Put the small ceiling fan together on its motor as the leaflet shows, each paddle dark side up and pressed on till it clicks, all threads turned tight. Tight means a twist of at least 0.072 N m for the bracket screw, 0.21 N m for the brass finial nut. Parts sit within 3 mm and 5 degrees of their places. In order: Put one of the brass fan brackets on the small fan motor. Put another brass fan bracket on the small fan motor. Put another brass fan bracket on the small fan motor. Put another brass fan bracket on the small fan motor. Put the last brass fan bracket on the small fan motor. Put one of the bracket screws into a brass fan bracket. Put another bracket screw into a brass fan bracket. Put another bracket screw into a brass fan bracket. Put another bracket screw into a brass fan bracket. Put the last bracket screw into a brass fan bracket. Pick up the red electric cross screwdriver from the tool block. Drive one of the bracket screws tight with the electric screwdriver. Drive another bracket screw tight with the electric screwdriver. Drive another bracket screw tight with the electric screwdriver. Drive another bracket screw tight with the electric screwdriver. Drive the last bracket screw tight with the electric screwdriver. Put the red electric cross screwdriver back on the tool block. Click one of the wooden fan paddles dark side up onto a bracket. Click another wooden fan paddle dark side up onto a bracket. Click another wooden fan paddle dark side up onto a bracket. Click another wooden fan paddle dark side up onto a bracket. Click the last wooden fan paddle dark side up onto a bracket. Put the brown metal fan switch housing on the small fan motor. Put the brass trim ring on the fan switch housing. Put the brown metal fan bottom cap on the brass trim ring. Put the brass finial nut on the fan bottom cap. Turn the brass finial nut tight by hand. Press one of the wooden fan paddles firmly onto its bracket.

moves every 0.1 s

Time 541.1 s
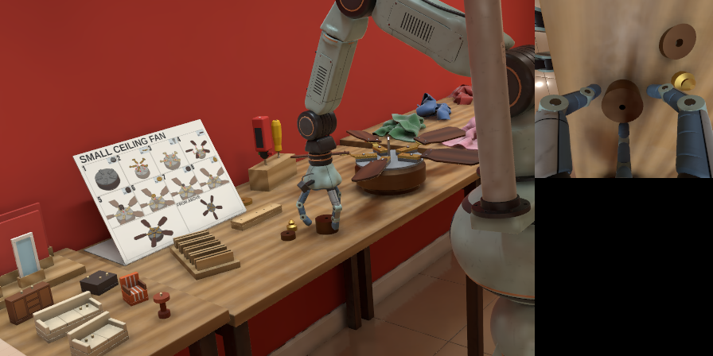C516 R521643637500600499459501591074t500455647i539522646m461522646e550506604

hold
Rt500512500i490494500m510494500
Rt500504500i496498500m504498500
Rt500504500i497498500m503498500
Rt500505500i496497500m504497500
Ri496497500m504498500
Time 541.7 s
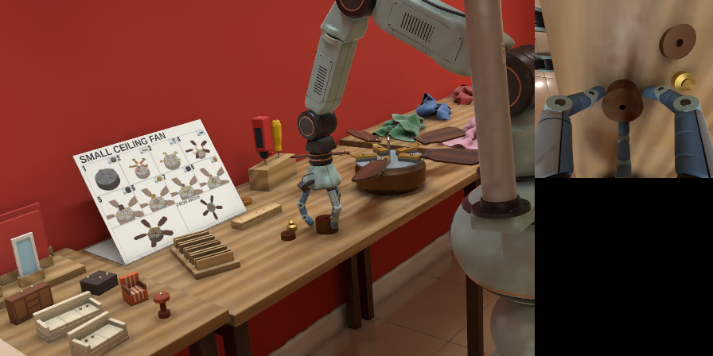C516 R521643637500600499459501591061t500462647i533519647m467519647e551506604

Ri496498500m504498500
Rt500504499i495498499m505498499
Rt500508497i490495497m510494497
Rt500511497i487493496m513493496
Rt500508498i490494497m510494497
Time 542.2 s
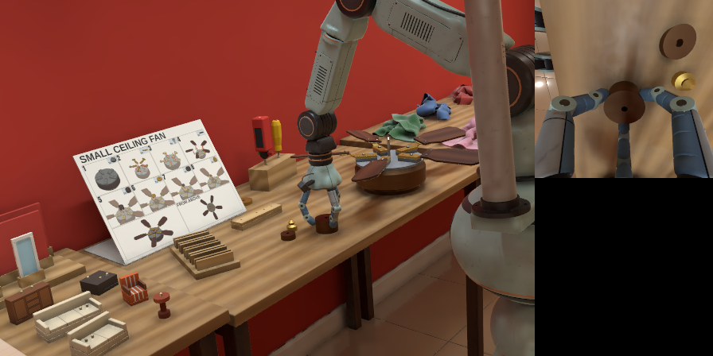C516 R521643637500600499459501591050t500468646i529517646m471517646e551506604

Rt500507498i491495497m509495497
Rt500505498i493496498m507496498
Rt500503499i495497499m505497499
R500497500t500502499i497498499m504497499
R500492501t500504499i495497499m506497499
R501485506500501500500t500505499i493496498m507496498
R503478515500503500500t500507498i491495497m509495497
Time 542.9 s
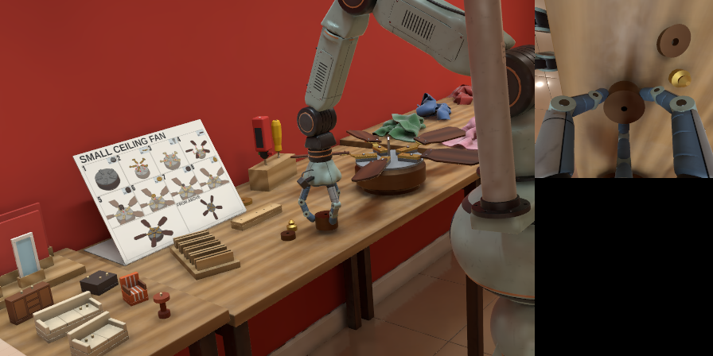C516 R521640638500600499459501591051t500467646i529516646m471517646e552503603

R507473526500505500500
R511471537500506500500i492496498
R514471545500507499500t500506499i493497498m507496498
R518472549500508499500
R522473550500509500500t500505499
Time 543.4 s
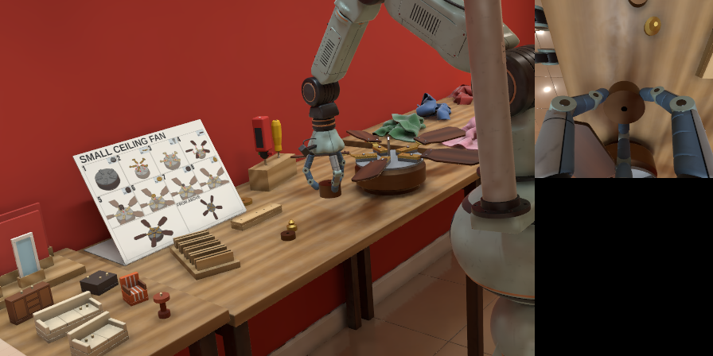C516 R528624659501600499471501596051t500468647i529516646m471517646e561500608

R525474551501509500500i494497498m506496498
R528477548501509500500t500503499i496498499m505497499
R532477548500510500500m504497499
R536478545500509500500t500502499i497499499m504498499
R539479544501509499500t500503499i496498499
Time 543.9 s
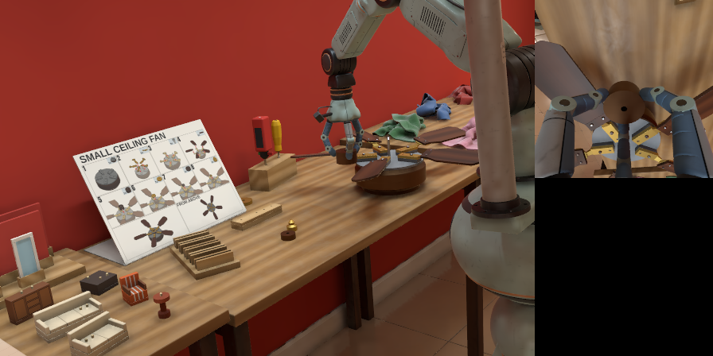C516 R544611686500600499488501599051t500467647i529517646m470517646e572503617

R542481541501509499500t500504499i495498499m506497498
R545482539501509500500t500507498i492496498m509495497
R545484534501509500500i491495497m509494497
R545486531501508500500
R538490524500507500500i492496498
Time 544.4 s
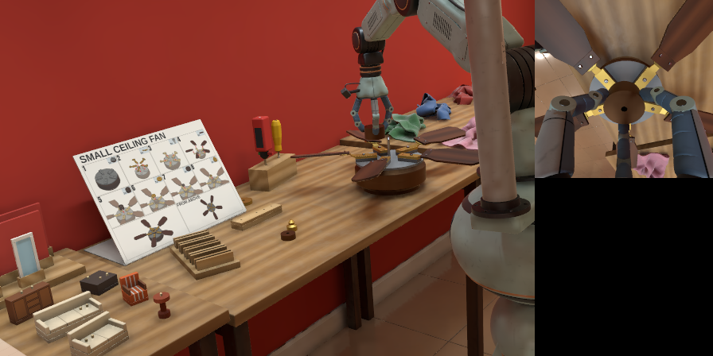C516 R568602706500600500505500600050t500468646i529516646m471517646e585510626

R529494517500505500500m508495497
R518497510501503500500i493496498
R507498504
R501499500t500506499m508495498
R500500500500500499500i492496498m509495498
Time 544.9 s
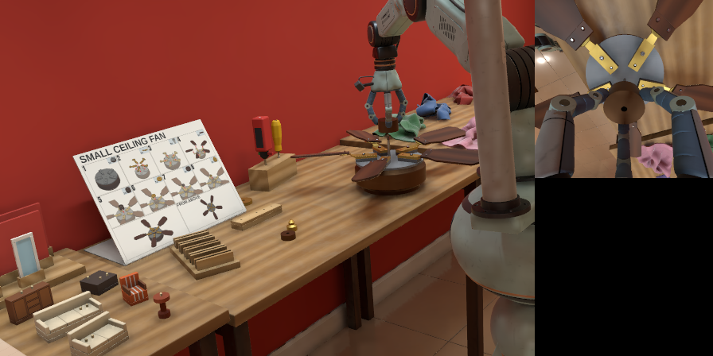C516 R577600711500600500510500599050t500468646i529516646m470517646e590512628

hold
Ri493496498m508496498
Rt500504499i495497499m506497499
Rt500503499i496498499m505497499
Rt500502499i497499499m503498499
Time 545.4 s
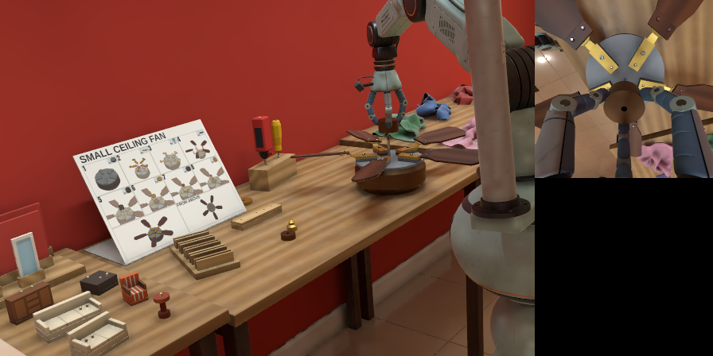C516 R577600711501600500510500599051t500467647i529516646m470517647e590513628

Rt500501499i498500499
Rm502498499
R500501500t500504499i495498499m506496498
R499502500t500508498i490495497m511494496
R499503500499500500500t500511497i487493496m514492495
R499503500
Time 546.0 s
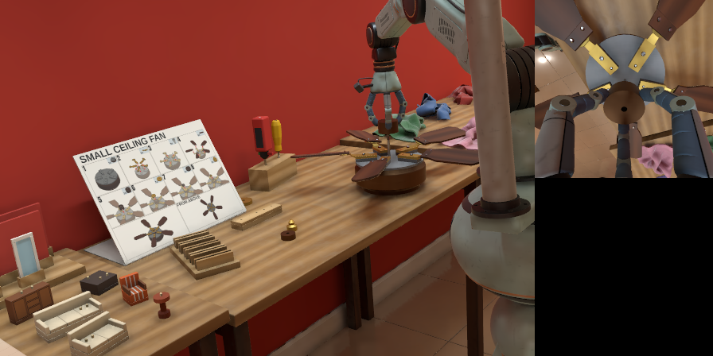C516 R577601711501600500510500599050t500468646i529516646m471517646e589514628

R499503501t500509497m513493496
R499503501499500500500t500508498i490495497m511494497
R500504500t500507498i491495497m510494497
R500504500t500506499i492496498
R499503500i493496498m509495498
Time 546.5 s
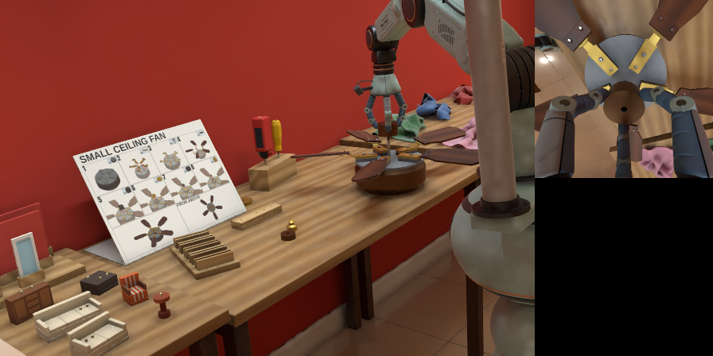C516 R576603711501600498510502599050t500468646i529516646m470517646e589516629

R499503500t500505499
R500503500i494497498m508496498
R500503500t500504499i495498499m506497498
R500503500t500502499i497499500m504498499
R500503500i498499500
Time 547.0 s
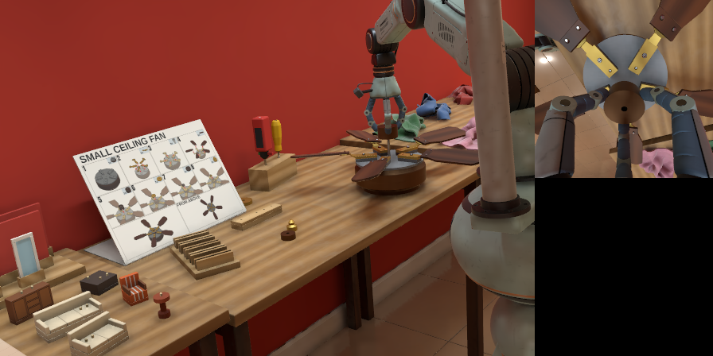C516 R576605711501600498510502599051t500467647i529517646m470517646e589517630

R500503500m503498499
R500503500t500503499i495498498m505497498
R500503500t500505499i492497498m508495498
R500501500499500501500t500507498i491496497m509494497
R500500500t500508498i490495497m511494497
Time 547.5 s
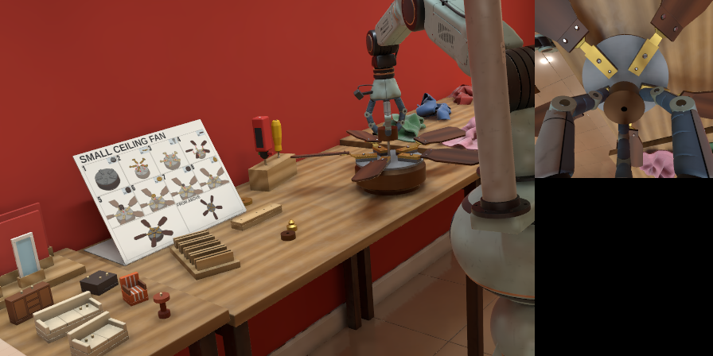C516 R576606711500600498510502599051t500468646i529516646m470517646e589518630

Rt500507498i491496497m510494497
Rt500506499i492496498m509495498
R500502500t500505499i493497498m508495498
R500506500i494497499m508496498
R500511500t500504499i495498499m507496498
R500516500t500503499i496498499m505497499
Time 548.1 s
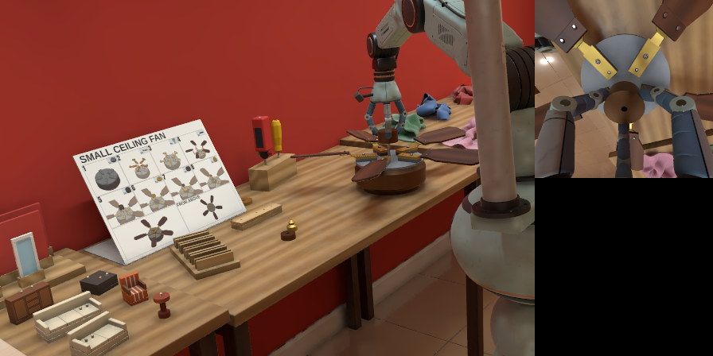C516 R576609711500600497510503599051t500468647i529517646m470517646e589520631

R500519500t500502499i497499499m504498499
R500520500t500501499i498499499
R500519500
R500516500t500505499i494497499m507496498
R500512500t500508498i489495497m511493496
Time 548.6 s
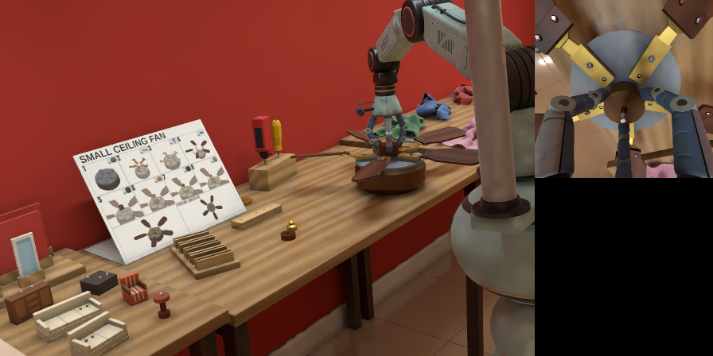C516 R576619711500600497510503599051t500467646i529517646m470517646e589525632

R500507500t500510497i486493496m514491495
R500503500i488494496m513492495
Rt500507498i490496497m511494497
Rt500506498i492497497m510495497
Rt500505499i493497498m509495498
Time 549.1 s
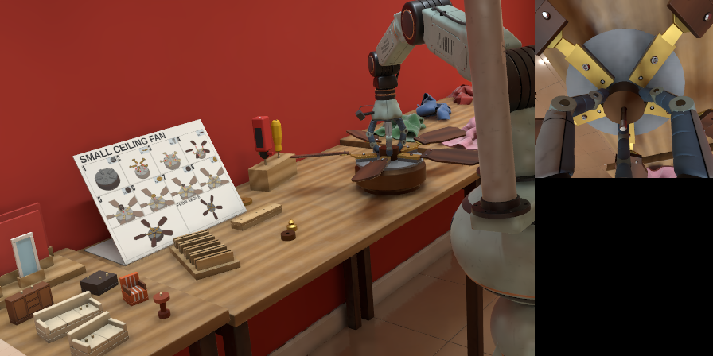C516 R576621711500600498510503599050t500468646i528516646m470517646e589526633

hold
Rt500503499i496498499m504498499
Rt500501500i499500500m501500500
Rt500498500i502501500m498501500
Rt500496500i503502500m497502500
Rt500491500i507504500m493504500
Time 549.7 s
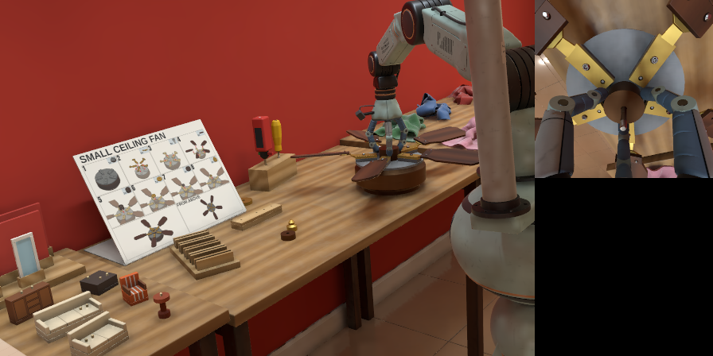C516 R576621711500600498510502599056t500464646i531517646m468518646e589526633

Rt500492500i507504500m492505500
R500501500i507504500m491505500
Ri503502500m491505500
Rm491506501
Rm491506501
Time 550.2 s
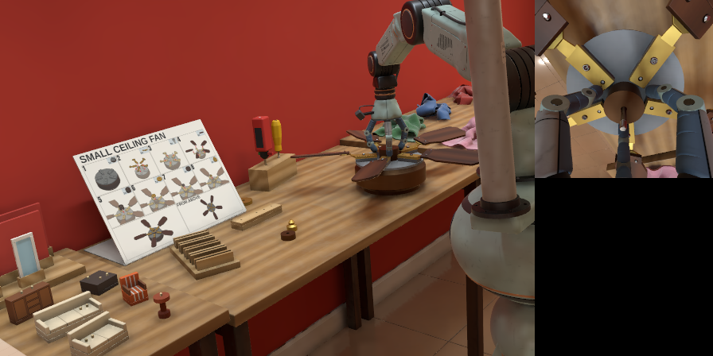C516 R576621711500600498510502599070t500458646i537521646m462522646e589526633

Rm492505501
hold
Rm496503501
R500501500500500500500m497502501
Rm498501501
Rm499500501
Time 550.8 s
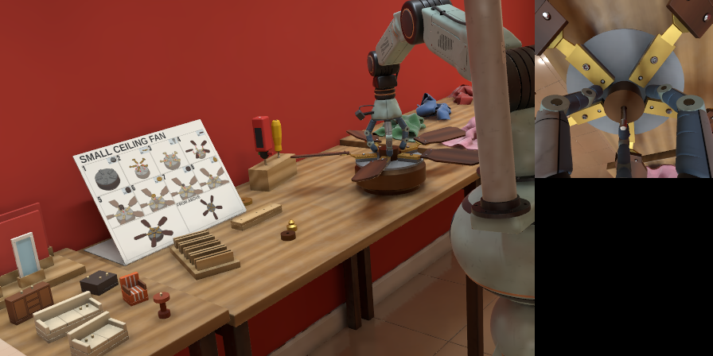C516 R576621711500600498510502599073t500458646i537521646m458524646e589526632

R500499500i499500500m503498500
R500493500m504498500
R500485500m504498500
R500477500t500501500i499499500m501499500
R500473500t500506499i494496499m505497499
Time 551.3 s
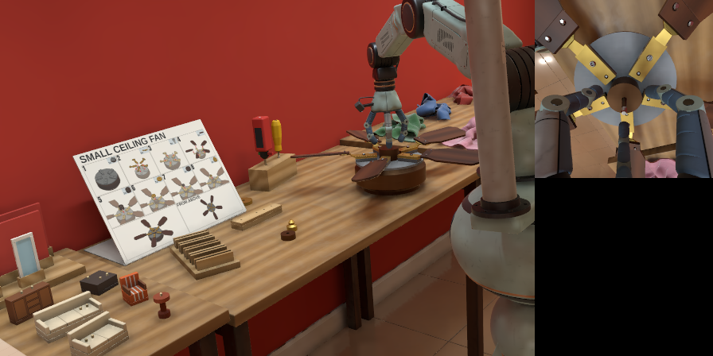C516 R576615711500600498510502599070t500458646i536521646m462522647e589522631

R500471500t500502500i498498500m503498500
R500475500t500499500i501501500m501499500
R500481500i503502501
R500489500
hold
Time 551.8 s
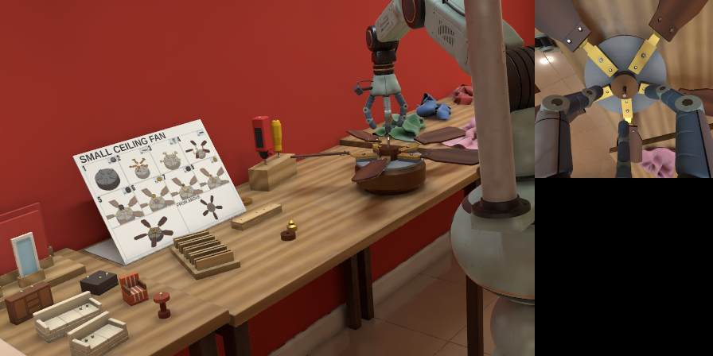C516 R576603711500600498510502599067t500459646i536521646m464521646e589517630

hold
hold
B504501500
B514503500
B528507500
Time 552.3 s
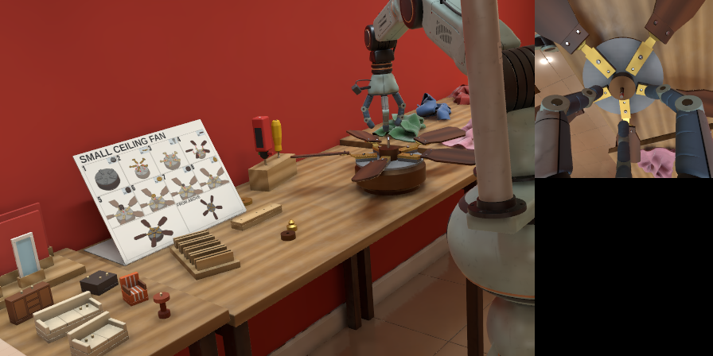C516 R574602713500600498510502599068t500459646i536521647m464521646e587517631

B542510501
B551512501
B556513501
R500501500 B555513500
B550512500
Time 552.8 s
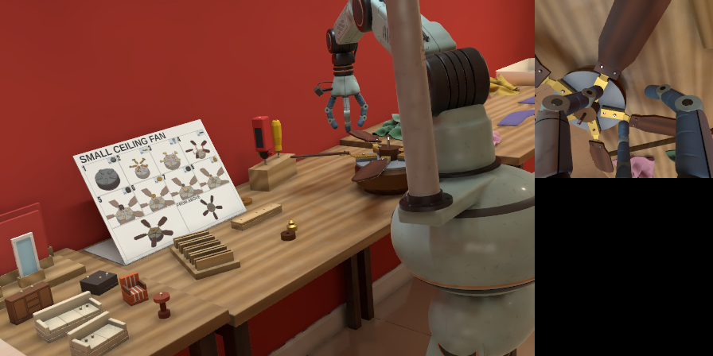C516 R547603728500600498510502599068t500459646i536521647m464521646e563517645

B541510500
B528507500
B514503500
hold
hold
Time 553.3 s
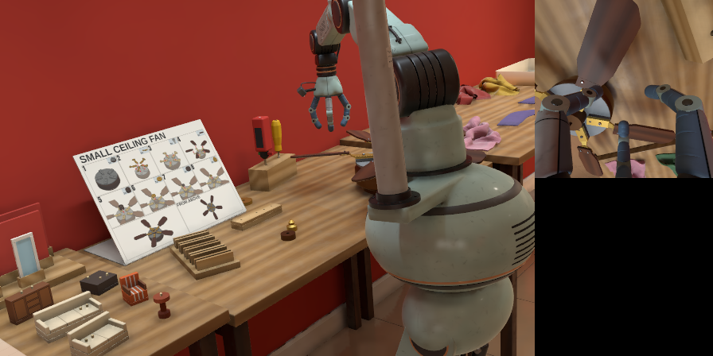C516 R538603733500600498510502599068t500459646i536521647m464521646e551517651

hold
hold
hold
hold
hold
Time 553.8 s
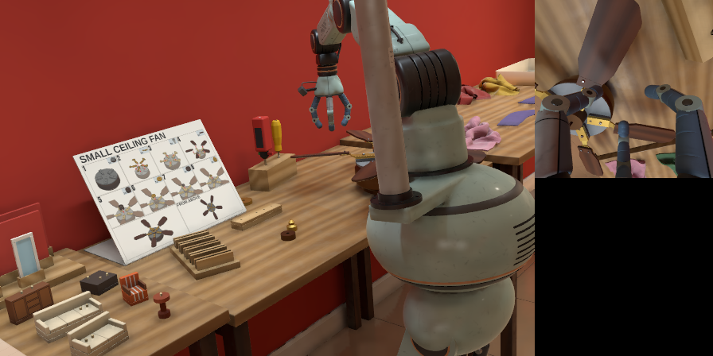C516 R538603733500600498510502599068t500459646i536521647m464521646e551517651

R494497496500494500500
R486493492500486500500
R477492489500478501500
R471493486500471501500
R466496485500466501500
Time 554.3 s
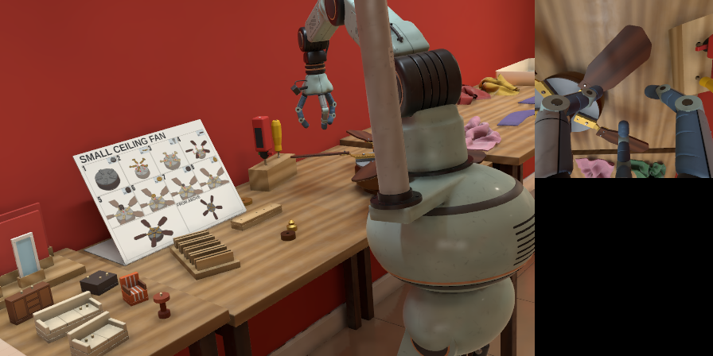C516 R527599727500600498472502596068t500459646i536521647m464521646e547511648

R464499485500464501500
R462504486500463501500
R462507486500462501500
R462511486499462501500
R462514487499462501500
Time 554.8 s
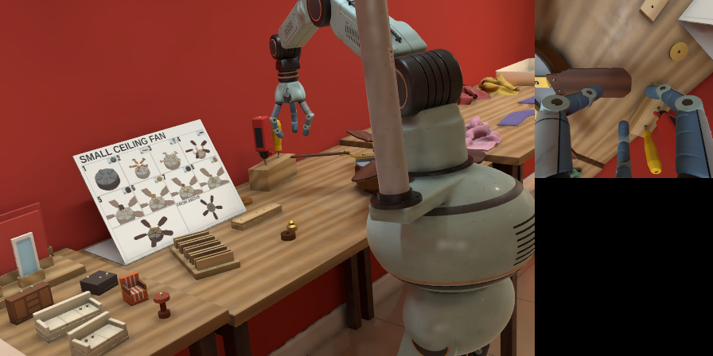C516 R506603719500600498416502554068t500459646i536521647m464521646e536511644

R462518487500463502500
R462520487500463502500
R461524487500462502500
R460528488500462502500
R460531488501463502500
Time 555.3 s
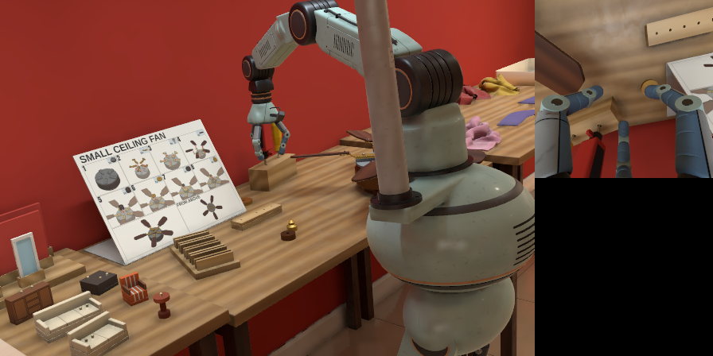C516 R485616712500600497401499485068t500458646i536521647m463521646e525520643

R459534488501463502500
R462535490500466501500
R467534492500471501500
R473530494501478502500
R481521496501485502500
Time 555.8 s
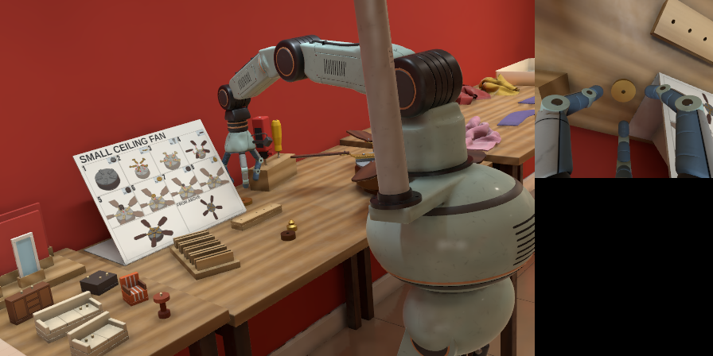C516 R467633707499600497423498436068t500458646i536521647m463521646e515541641

R491511498500492501500
hold
hold
hold
hold
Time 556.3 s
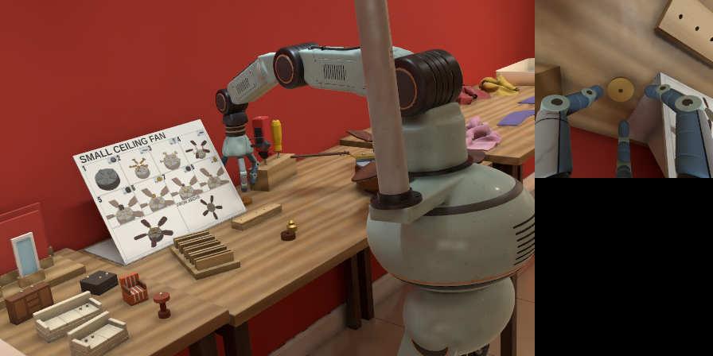C516 R465635707499600497426497433068t500458646i536521647m463521646e514545641

R500505501
R500511502
R500517502
R500519503501500500500
R500520503
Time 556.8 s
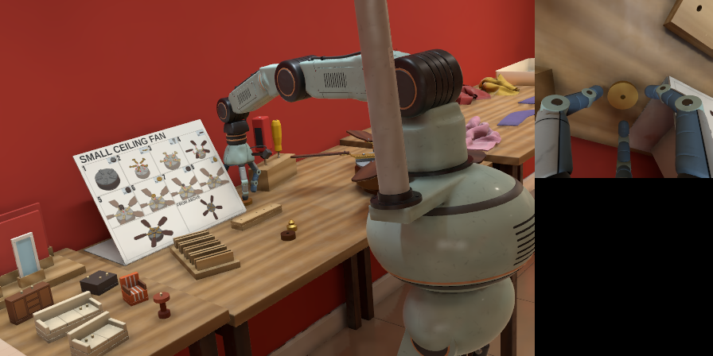C516 R466643708499600498426498433068t500458646i536521647m463521646e514553641

R500518502
R500513501
R500507500
R500504500
hold
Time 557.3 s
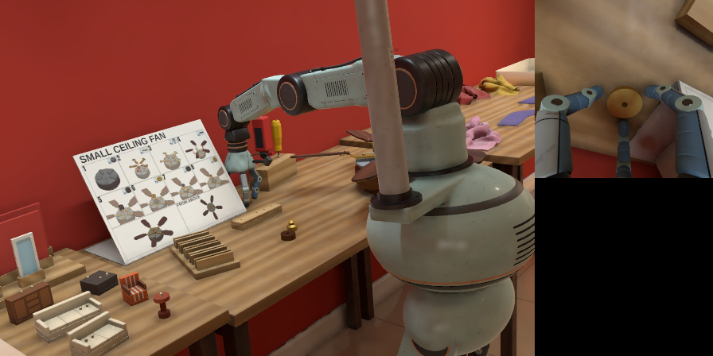C516 R466647708499600498426498433067t500459646i536521647m463521646e514561641

hold
Rt500505501i495497500m505497501
Rt500501500i498499499m502499500
Rt500506499i492495498m508496498
R499502499t500511497i487492496m513493496
Rt500513497i486492496m514492496
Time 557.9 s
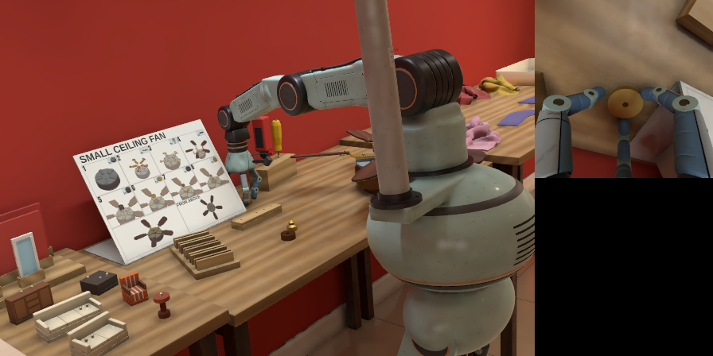C516 R466647708499600498426498433058t500462646i531518645m469518646e514561641

Rt500511498i489494497m511493497
Rt500509499i490495498m510495498
hold
Ri490494497
R500500500
R501495500
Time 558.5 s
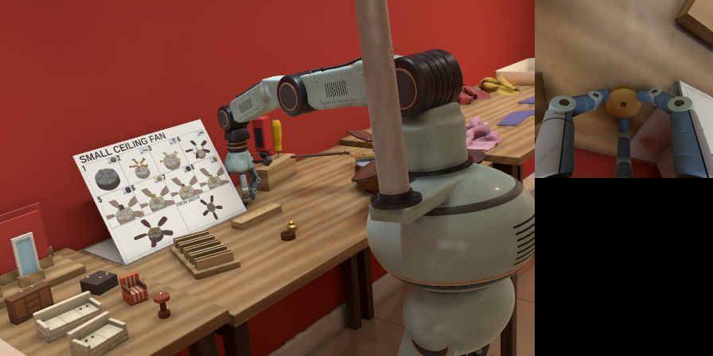C516 R465647708499600498426498433045t500468646i525515645m474515645e514561641

R503488500500501500500
R509478502500502500500
R517470504500503500500
R527462507500505500500
R536459510499506500500
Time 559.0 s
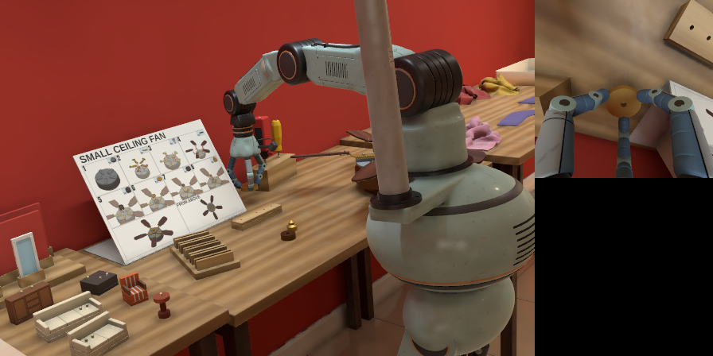C516 R472634710499600499423498437045t500468646i525515645m474515645e517540643

R543458514499507499500
R546460517499509499500
R547464519499509500500
R549468522500509500500
R550472525500510499500
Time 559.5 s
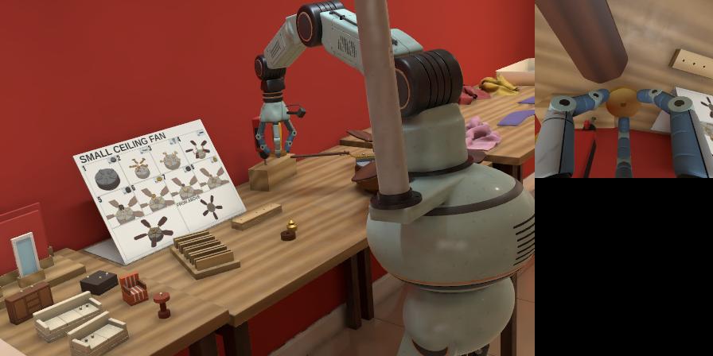C516 R497614720498600498414497450045t500468646i525515645m474515645e531521646

R551476527499510499500
R548483529500510500500
R543491528500509500500
R534496523500507499500
R523499517500505499500
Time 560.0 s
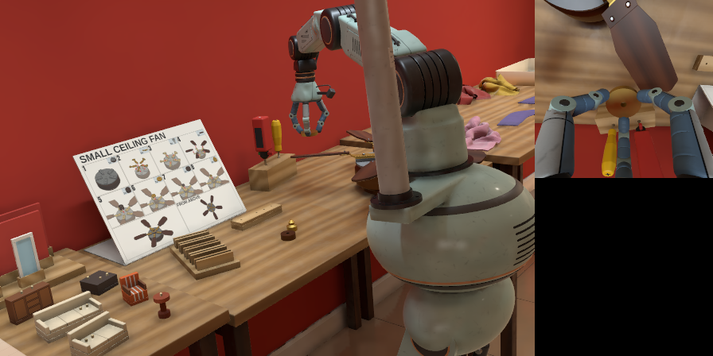C516 R520606734498600498407497464045t500468646i525515645m474515645e544527653

R511501509
R503501503
hold
hold
Rm511496497 B499500500
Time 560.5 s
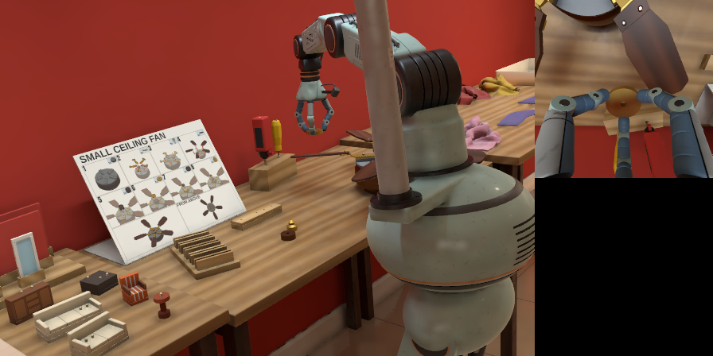C516 R524606737499600498406498467045t500468646i525515645m474515645e545531654

B491500500
B478500500
B464500500
B452499500
B444499501
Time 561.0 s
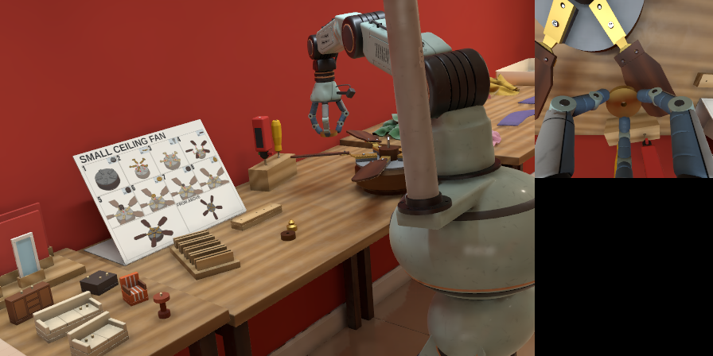C516 R537606725499600498406498467045t500469646i526515645m475516645e556531645

B442499501
B445500500
B453500500
B464500500
B479500500
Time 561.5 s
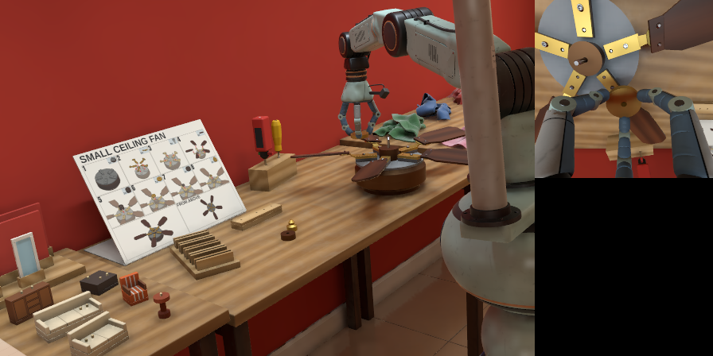C516 R556605707498600498406498467045t500469646i526515645m475516645e576531626

Ri489495496m510494496
hold
hold
hold
R502499499
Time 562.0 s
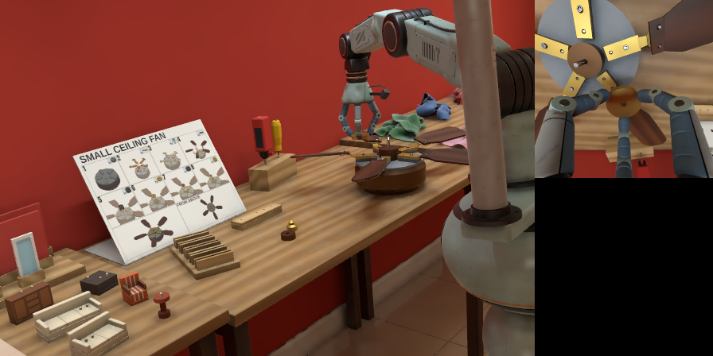C516 R556606708499600498406498467045t500469646i526515645m474515645e577531625

hold
hold
R505496502500501500500
R513491503500502500500
R522488504500504500500
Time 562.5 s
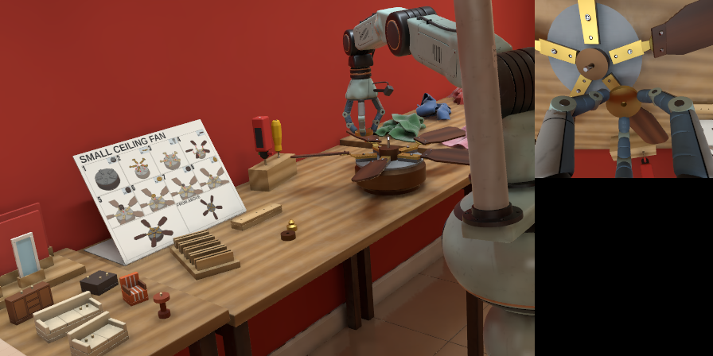C516 R560603708499600498405498469045t500469646i526515645m474515645e579531625

R528490506500505500500
R531495506500506500500
R532501506500506500500
R526505505500504500500
R517507503500503500500
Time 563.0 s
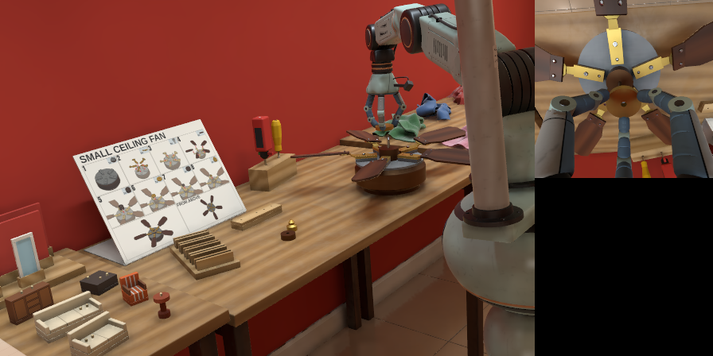C516 R575603712498600498402498478045t500469646i526515645m474515645e587530627

R509505501
hold
hold
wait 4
R500501500
R500503500
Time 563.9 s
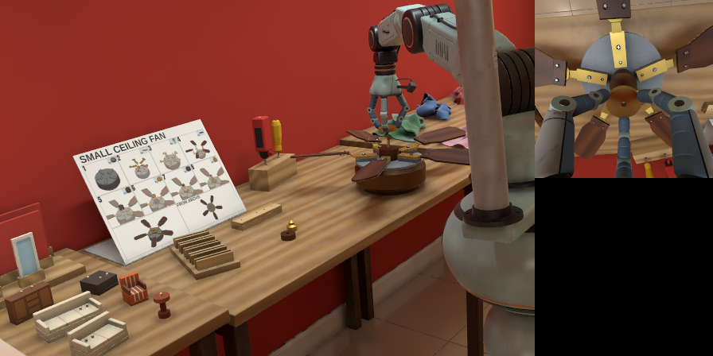C516 R577604712498600498402498479045t500469646i526515645m474515645e588530627

R500504500
R500504500m511496496
R500504500
R500504499
R500504499499500501500
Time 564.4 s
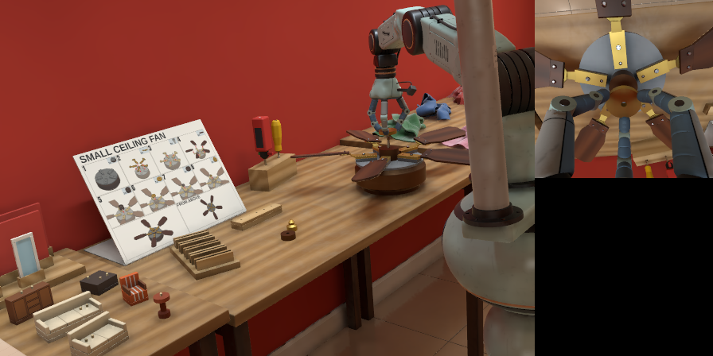C516 R577606712498600498402498479045t500469646i526515645m475516645e588531627

R500504500
R500504500
R500504500
R500503500
R500504500
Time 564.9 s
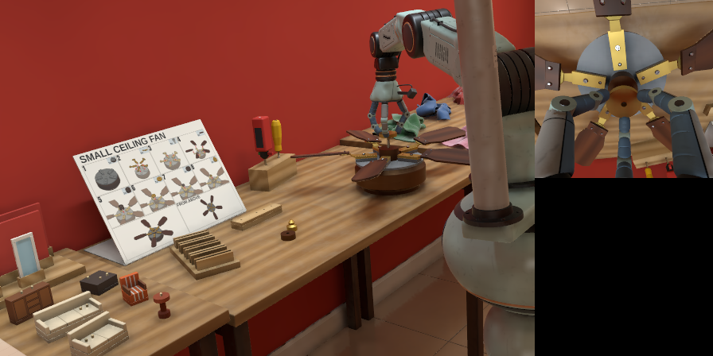C516 R577608711497600497402497479045t500469646i526515645m475516645e588533627

R500504500
R500504500
R500503500
R500503500
hold
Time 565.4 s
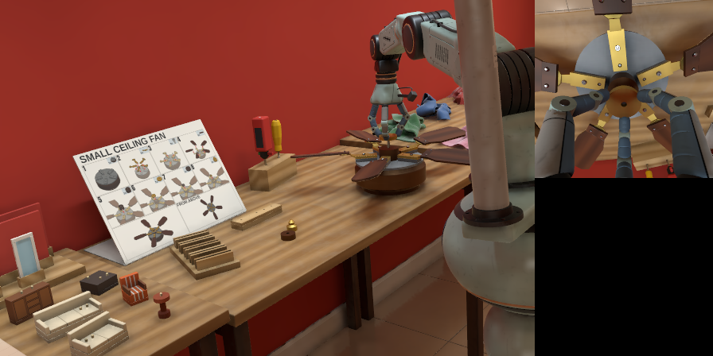C516 R577610711497600497402497479045t500469646i526515645m475516645e588534628

R500501500
hold
hold
R500504500
R500509500
R500512500
